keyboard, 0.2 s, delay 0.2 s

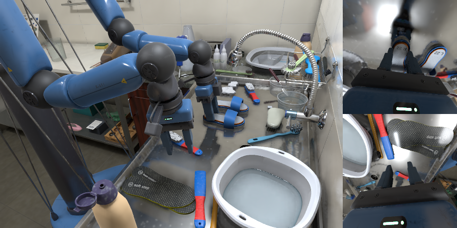R -15 367 410, 12 99 3, -99 12 12, 41. L 103 446 662, 17 98 -8, 44 0 90, 38. Base. Camera 478, -5 55 84, 100 10 0

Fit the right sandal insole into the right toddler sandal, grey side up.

L> z18
